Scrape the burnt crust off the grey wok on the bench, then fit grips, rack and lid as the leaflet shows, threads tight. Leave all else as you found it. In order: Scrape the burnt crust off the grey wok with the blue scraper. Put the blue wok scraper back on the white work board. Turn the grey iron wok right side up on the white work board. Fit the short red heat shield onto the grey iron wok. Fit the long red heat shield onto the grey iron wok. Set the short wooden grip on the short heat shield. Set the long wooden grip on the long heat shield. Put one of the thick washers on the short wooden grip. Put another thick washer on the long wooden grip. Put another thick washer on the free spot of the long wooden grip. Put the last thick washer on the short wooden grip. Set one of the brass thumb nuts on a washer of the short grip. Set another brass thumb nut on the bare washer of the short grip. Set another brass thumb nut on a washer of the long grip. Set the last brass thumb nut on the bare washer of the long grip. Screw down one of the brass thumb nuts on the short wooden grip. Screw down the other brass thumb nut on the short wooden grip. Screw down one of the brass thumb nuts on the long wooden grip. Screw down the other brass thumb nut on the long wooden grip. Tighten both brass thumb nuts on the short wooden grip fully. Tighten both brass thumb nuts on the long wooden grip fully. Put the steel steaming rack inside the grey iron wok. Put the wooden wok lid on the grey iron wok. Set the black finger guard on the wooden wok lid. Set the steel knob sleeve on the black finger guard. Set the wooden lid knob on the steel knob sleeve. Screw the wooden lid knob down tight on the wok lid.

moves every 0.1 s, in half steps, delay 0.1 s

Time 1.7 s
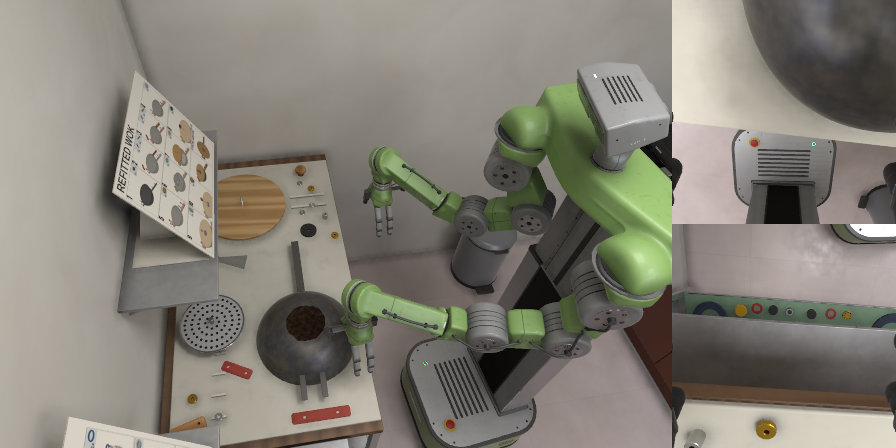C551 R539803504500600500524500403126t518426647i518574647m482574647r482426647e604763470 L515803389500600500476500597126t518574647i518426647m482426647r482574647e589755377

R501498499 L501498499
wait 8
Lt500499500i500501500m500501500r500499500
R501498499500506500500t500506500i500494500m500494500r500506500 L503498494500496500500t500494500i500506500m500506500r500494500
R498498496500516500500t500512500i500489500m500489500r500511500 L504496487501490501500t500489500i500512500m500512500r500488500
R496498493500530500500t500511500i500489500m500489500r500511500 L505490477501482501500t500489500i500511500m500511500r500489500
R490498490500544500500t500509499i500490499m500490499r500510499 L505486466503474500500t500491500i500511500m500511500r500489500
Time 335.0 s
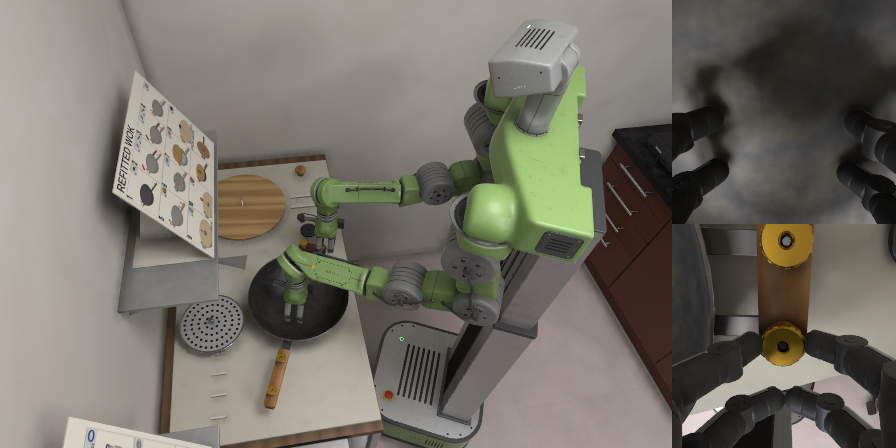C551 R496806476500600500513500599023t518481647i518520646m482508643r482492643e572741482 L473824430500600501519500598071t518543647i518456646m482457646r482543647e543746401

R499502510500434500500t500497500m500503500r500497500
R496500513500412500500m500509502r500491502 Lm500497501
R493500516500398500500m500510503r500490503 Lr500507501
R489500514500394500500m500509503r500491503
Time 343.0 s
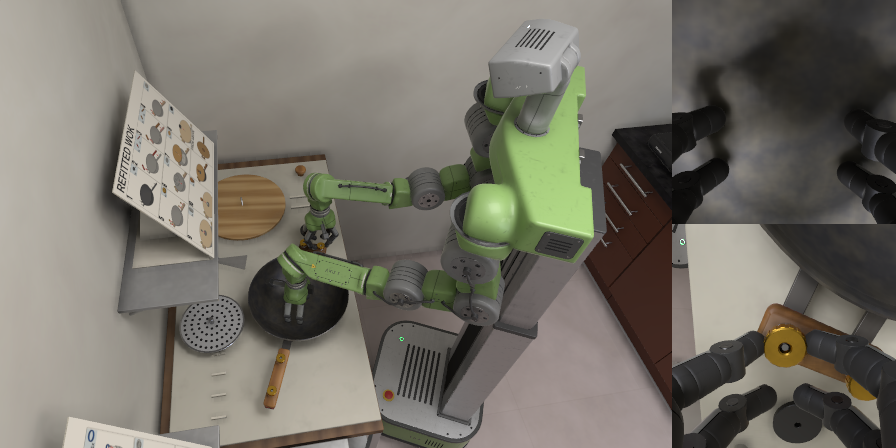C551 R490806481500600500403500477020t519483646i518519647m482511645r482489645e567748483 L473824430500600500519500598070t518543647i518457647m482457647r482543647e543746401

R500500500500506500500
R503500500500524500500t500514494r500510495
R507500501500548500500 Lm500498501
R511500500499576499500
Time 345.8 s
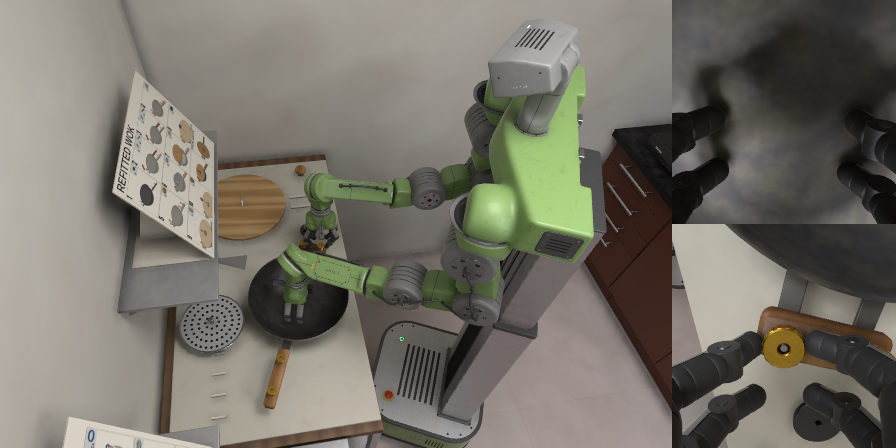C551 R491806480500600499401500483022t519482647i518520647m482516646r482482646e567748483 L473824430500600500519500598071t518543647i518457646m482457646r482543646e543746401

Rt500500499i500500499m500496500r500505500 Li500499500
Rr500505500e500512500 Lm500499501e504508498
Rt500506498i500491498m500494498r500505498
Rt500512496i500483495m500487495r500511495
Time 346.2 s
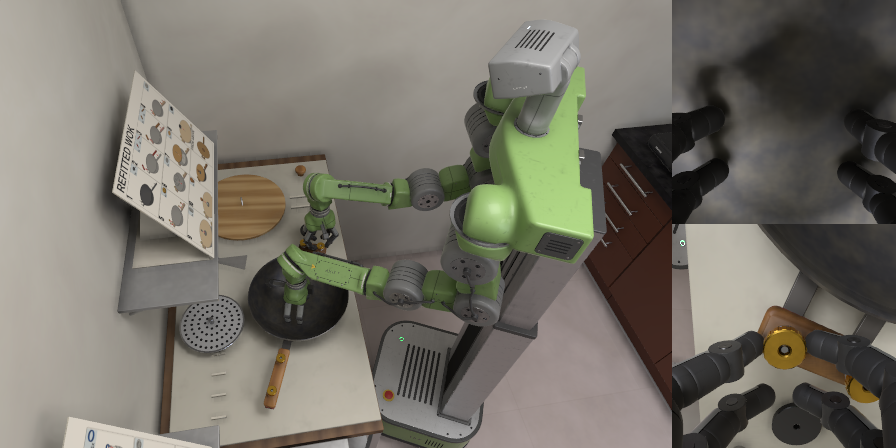C551 R490806480500600499403500476021t519482646i518520647m482511646r482488646e567750483 L473824430500600500519500598071t518543647i518457646m482457646r482543646e543746401

R499500501500504500500t500516494i500478491m500483491r500516492
R501500501500526500500m500487493 Li500499501
R506498503500552500500 Lr500504501
R510498504500578500500i500479492m500490495
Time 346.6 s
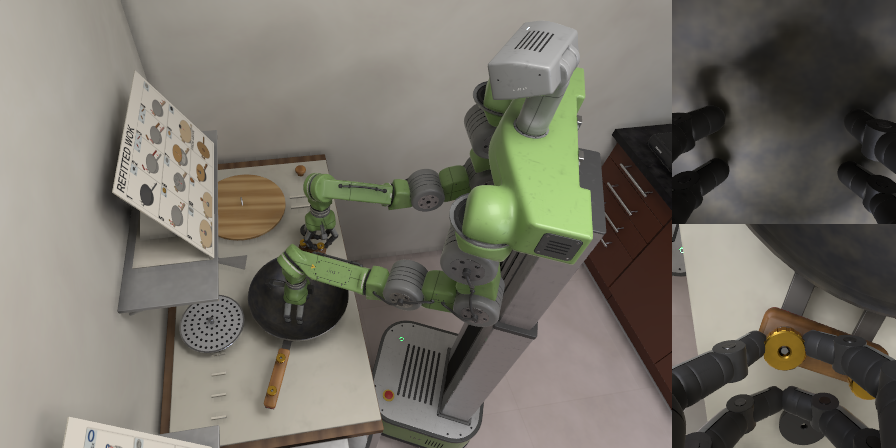C551 R491806480500600499400500493018t519484646i518518646m482504643r482493643e568749483 L473824430500600500519500598070t518543647i518457646m482457646r482544646e543746401

R513498501501598499500t500515494
R514498497501608499500
R514500494500608500500
R512500493500608500500e513488498
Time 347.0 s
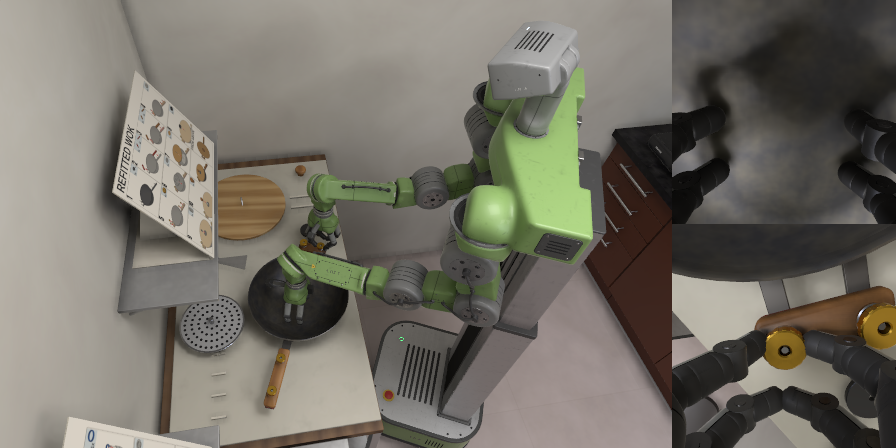C551 R494806479500600500419500559018t519484646i518518647m482504643r482493643e570746483 L473824430500600500519500598070t518543647i518457647m482457646r482544646e543746401

R511500491499610499500e510488498 Le503514500
R508500488499610499500e507488498
R507500487500606500500t499512496i500484494m500492497r500508497
R502500489500592500500t500504499i500495499m500497499r500503499 Lr500503502
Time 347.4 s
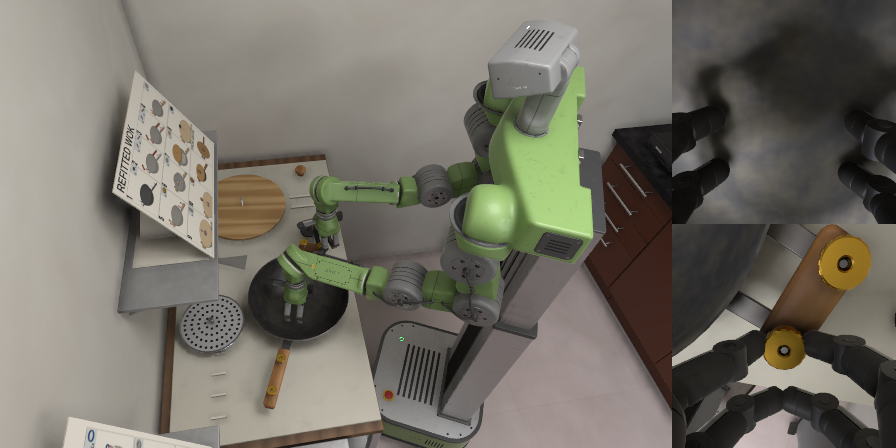C551 R495806477500600500481500598018t519484647i518518647m482505643r482493643e572744482 L473824430500600500519500598070t518543647i518457647m482457646r482544646e543746401

R501500490500572500500t500499500i500501500m500501500r500499500
R501500496500542500500i500501500r500499500
R501502499500512500500t500499499i500502499m500502499r500498499
R500500503500478500500t500499499i500502500m500502500r500498500 Lm500499501
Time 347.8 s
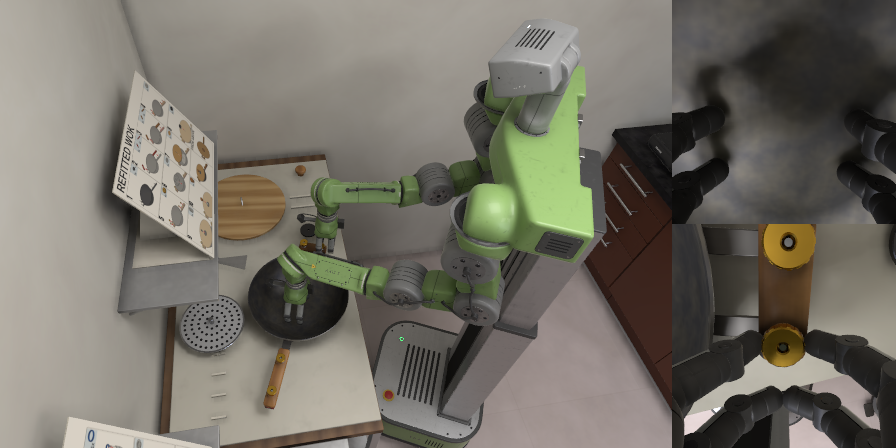C551 R496806476499600500515500599023t519481647i518520647m482506643r482491644e572742482 L473824430500600500519500598071t518543647i518457647m482457647r482543647e543746401

R499500507500450500500t500496499i500505500m500508501r500492501
R498500511500424500500t500495499i500504500m500512502r500490502
R495502514500404500500t500497500i500501500m500512503r500490503
R491502516501394499500t499500500m500508502 Lr500504501
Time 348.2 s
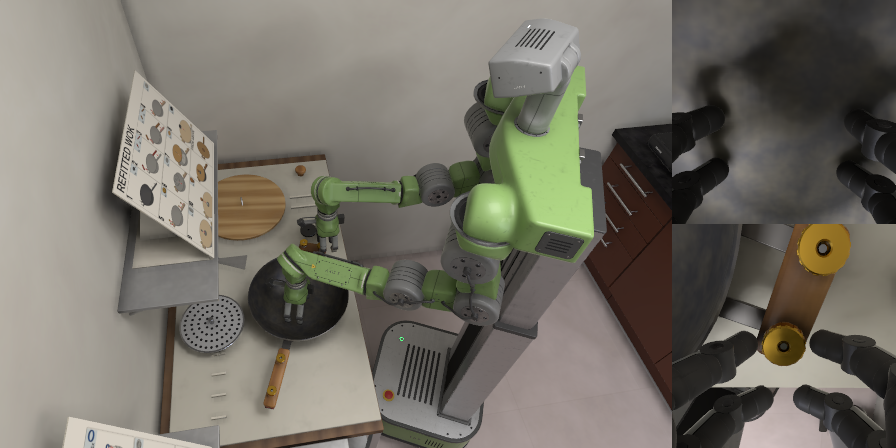C551 R496806477499600500475500597031t519477646i518524647m482515645r482483645e572743483 L473824430500600500519500598071t518543647i518457647m482457647r482543647e543746401

R489500514501392499500m500505501r500496501e489520503 Le504506498
R488500510500394500500
R486500509500394500500
R483500506500394500500
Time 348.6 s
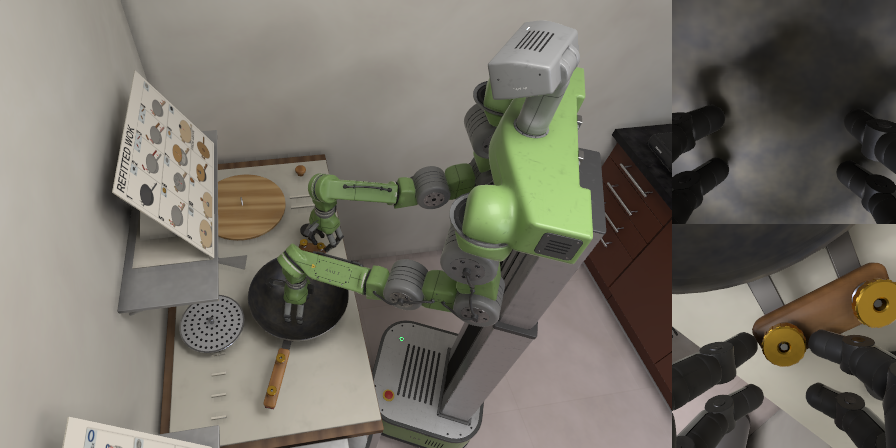C551 R494806480500600500416500554030t518477646i518523647m482522646r482478646e570747483 L473824430500600500519500598071t518543647i518457647m482457647r482543647e543745401

R483502503500396500500t500502500i500497499m500498500r500502500 Lm500500501
R484500502500410500500t500508500i500491499m500493500r500508500
R489500500500428500500t500504500i500498500m500498500r500502500
R493500499500458500500t500503499i500494498m500494498r500506498
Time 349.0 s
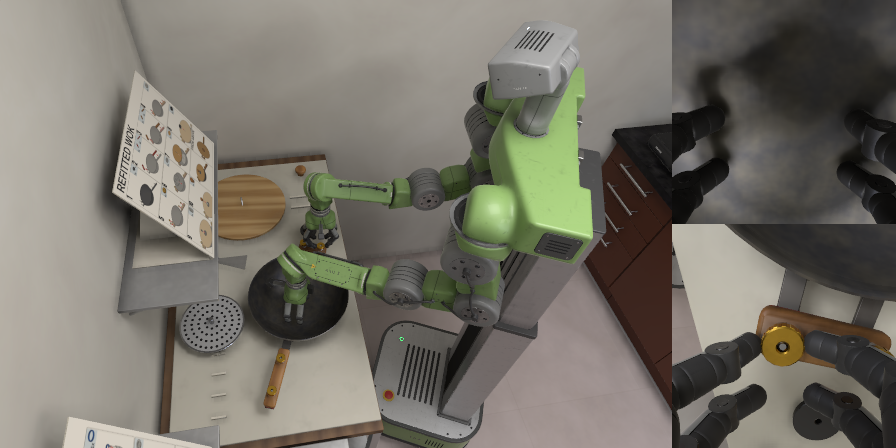C551 R491806481500600500401500483022t518482647i518519647m482518646r482483646e567749483 L473824430500600500519500598071t518543647i518457647m482457647r482543647e543745401

Rt500507497i500486495m500489496r500511496
Rt500511495i500480492m500483493r500517493
R500502500500502500500i500482493 Lr500504500
Rt500513496i500481493m500491497r500509497
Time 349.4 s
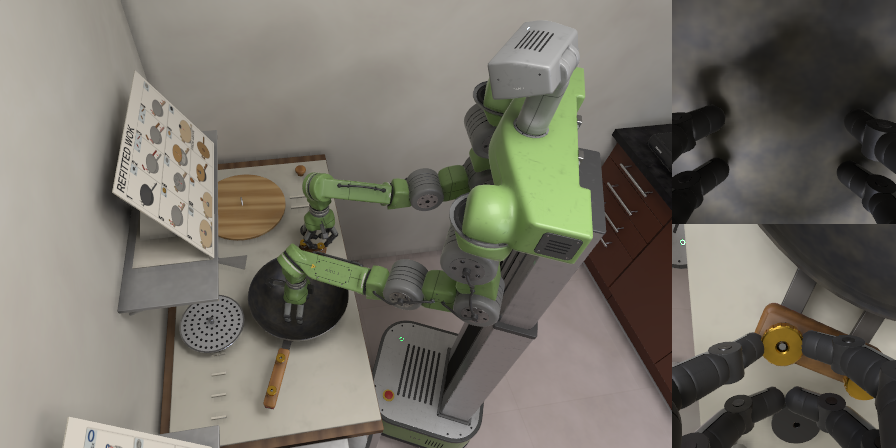C551 R490806481500600500403500477018t518483645i518517646m482506641r482494642e566749483 L473824430500600500519500598070t518543647i518457647m482457647r482543647e543745401

R500500500500506500500
R503500500500526500500r500507497 Li500499500r500503501
R507500501500550500500
R511500500500576500500
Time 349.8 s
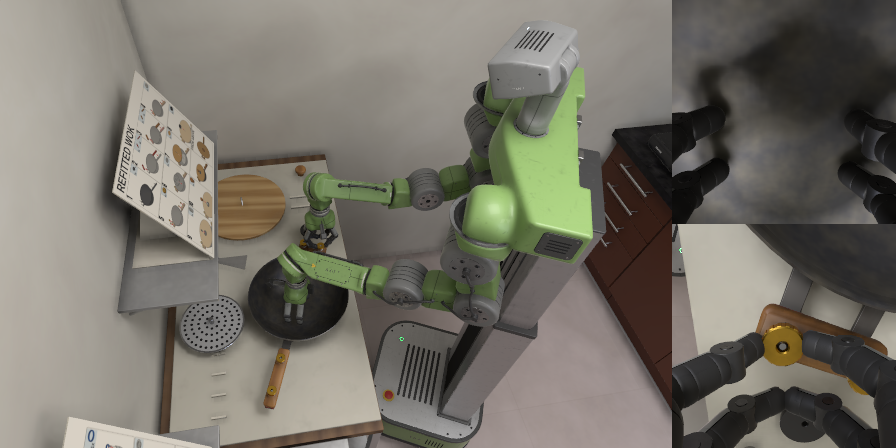C551 R491806481500600500400500494018t518483646i518517646m482506642r482494642e567748483 L473824430500600499519501598070t518543647i518457647m482457647r482543646e543745401

R514502497500594500500
R514502494500604500500e516492498
R514502491499608499500e513492498 Le504514498
R511502488499608499500e511490497 Lr500503502
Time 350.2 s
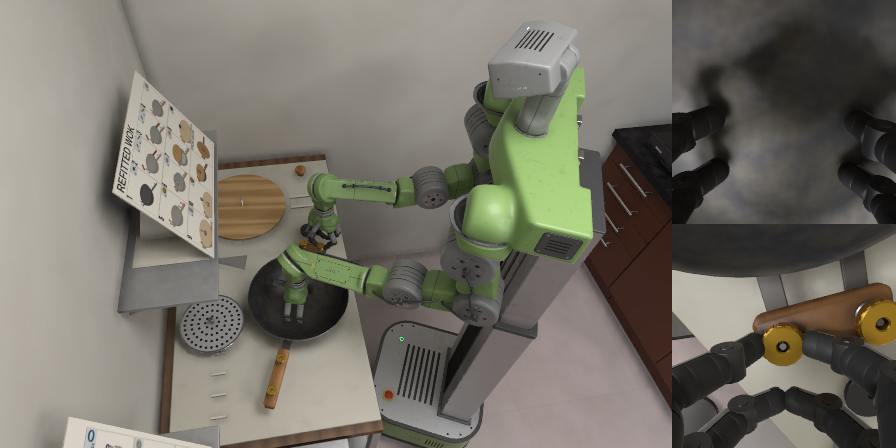C551 R494806480499600500420500560018t518483646i518517646m482506642r482494642e571747483 L473824430500600499519501598070t518543647i518457647m482457647r482543646e543746401

R509502487499608499500e508490497
R507502484501608499500 L506524497e504514498
R504502484501604499500t500510496i500485494m500494497r500505497 Lr500503502
R500502486500590500500t500503499i500495498m500498499r500502499
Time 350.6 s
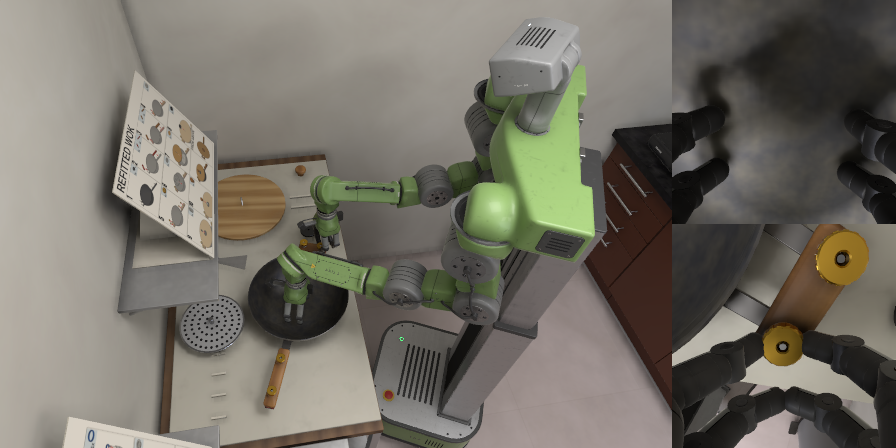C551 R496806477500600500482500598018t518483646i518517646m482506642r482494642e572744482 L473824430500600500519500598071t518543647i518457647m482457647r482543647e543746401

R500502489500570500500t500499500i500501500m500501500r500499500
R498500493500540500500t500499500i500501500r500499500
R499500499499510499500t500498500i500501500m500502500r500498500 Lr500503501
R497502503499478499500t500498500i500502500m500502500r500498500
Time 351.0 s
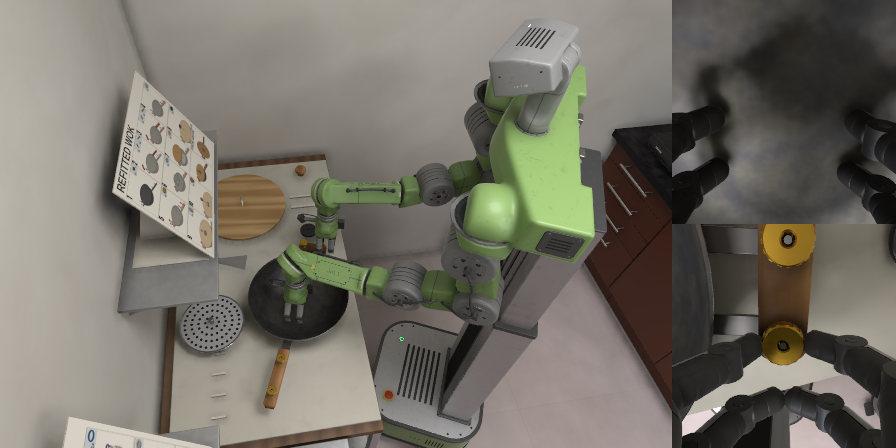C551 R496806476500600500514500599022t518481647i518519646m482508643r482492643e572742482 L473824430500600500519500598071t518543647i518457647m482457647r482543647e543746401

R497502509500450500500t500496500i500504500m500504500r500496500 Li500500499
R496500513501422501500t500498500i500503500r500497500 Li500500499
R495500514500404500500i500501500m500507502r500493502 Li500500501
R492500514500396500500m500509503r500491503 Li500500501
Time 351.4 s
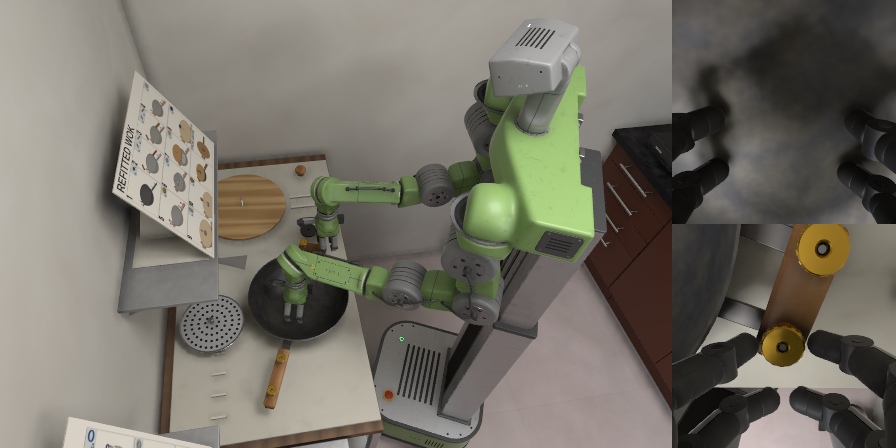C551 R495806478500600500466500594028t518478647i518522646m482512643r482488643e572744483 L473824430500600500519500598071t518543647i518457646m482457647r482543647e543746401

R491500513500392500500t501500500m500509503r500491503
R488500510500392500500m500506502r500494502
R486502509500392500500m500504501r500496501
R482500508501394501500i500501500e484520502 Le504506498
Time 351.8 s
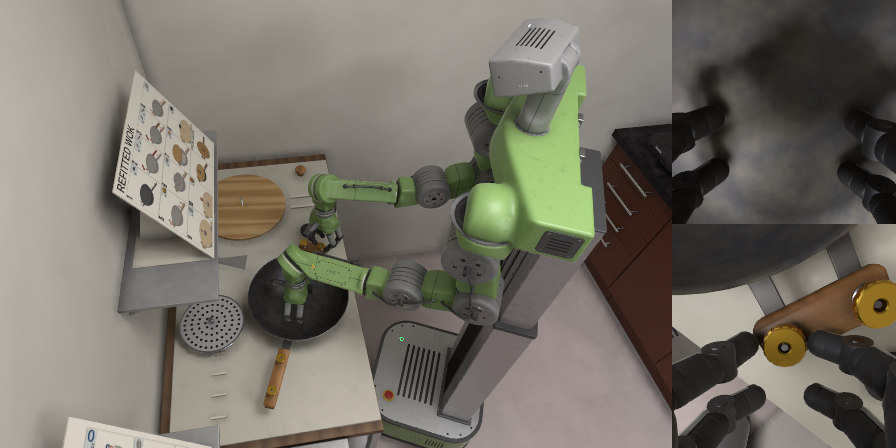C551 R494806480500600500415500553028t519478647i518522646m482521646r482480646e570746483 L473824430500600500519500598071t518543647i518457647m482457647r482543647e543746401

R483502503501396501500t500503500i500498500m500498500r500502500 Lr500502501
R484500502500410500500t500508500i500492500m500492500r500508500
R487500499500428500500t500502500i500497500m500498500r500502500 Li500501500m500500501
R493500499500460500500t500505498i500491497m500492498r500508498 Lm500500501
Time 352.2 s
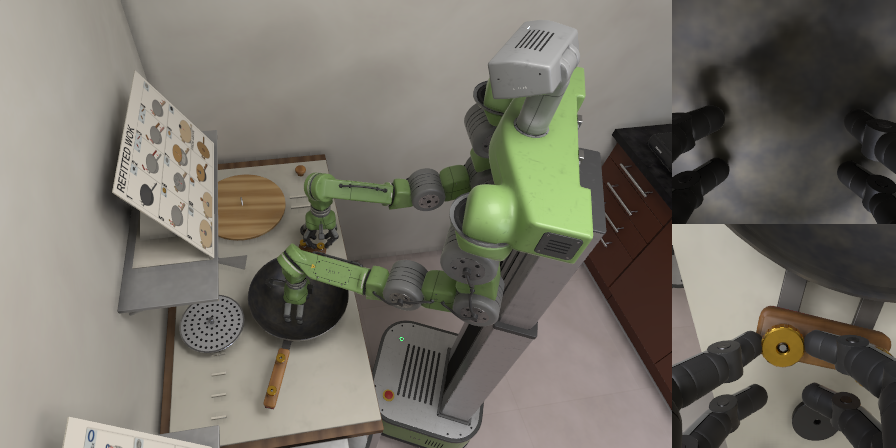C551 R491806481500600500401500488021t519482647i518519647m482517646r482483646e567749483 L473824430500600500519500598071t518543647i518457647m482457647r482543647e543746401

R497500500500484500500t500510496i500485494m500487495r500513495 Lm500500501
Rt500513494i500481492m500483493r500517493 Lm500500501
Rt500512495m500489495r500512495 Lm500500501
R500500500500506500500t500514495i500480492m500492497r500508497 Lm500500501
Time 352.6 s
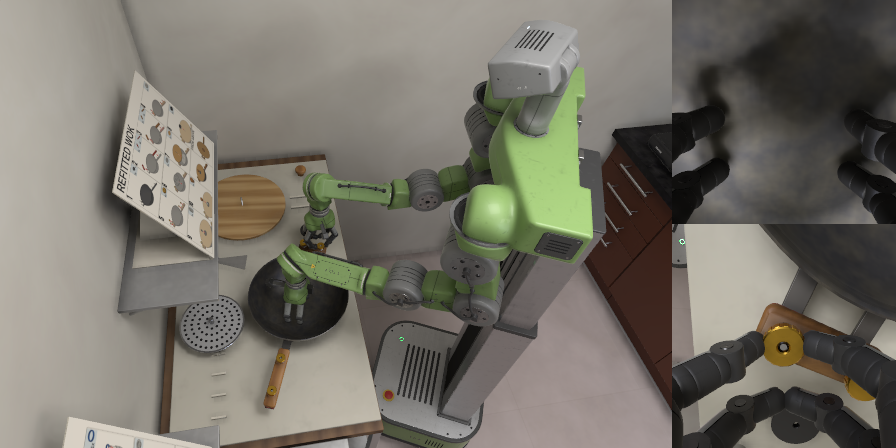C551 R490806481500600500403500476018t519483646i518517646m482506642r482494642e567750483 L473824430500600500519500598071t518543647i518457647m482457647r482543646e543746401

R504500498500526500500 Lm500500501
R507500498500550500500 Lm500500501
R511500497500578500500 Lm500500501
R514500497499596499500 Lm500500501
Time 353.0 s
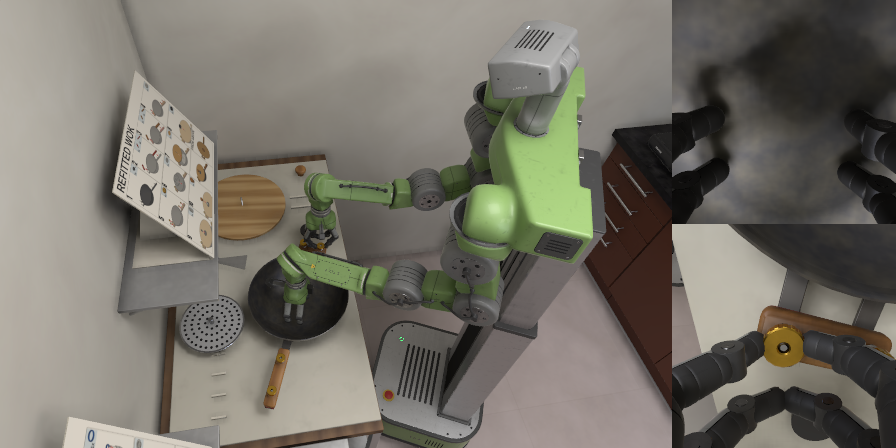C551 R491806481499600500400499500018t519484646i518517646m482506642r482494642e568749483 L473824430500600500519500598071t518543647i518457647m482457647r482543646e543746401

R514500494499606499500 Lm500501500
R514502491499608499500 Lm500501500
R511502488500608500500e513490498 Lm500500501
R509500487500606500500e510492495 Li500502500m500500501r500501501
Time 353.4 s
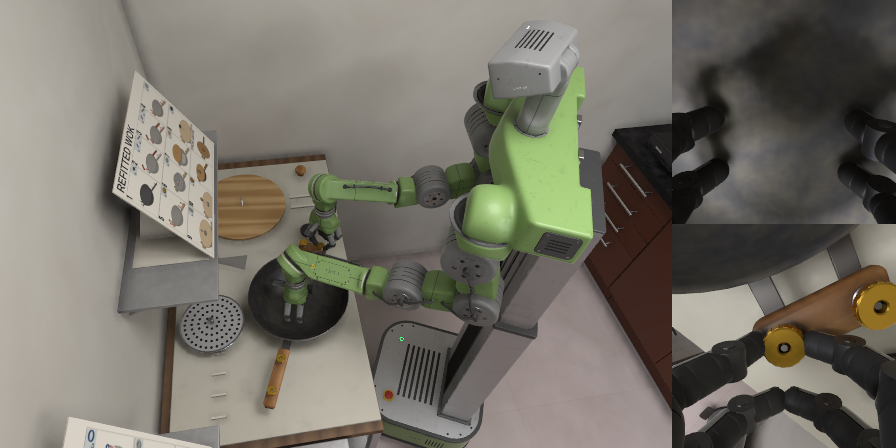C551 R494806479500600499426500567018t519484646i518517646m482506642r482494642e571746483 L473824430500600500519500598071t518543647i518457646m482457646r482543646e543746401

R507500484500606500500e507492496
R504500484499604499500t500510496i500484494m500494497r500506497 Le504516498
R502502486499590499500t500503499i500494498m500498499r500502499 L506526497
R500502489500572500500t500499500i500501500m500501500r500499500 Li500502501
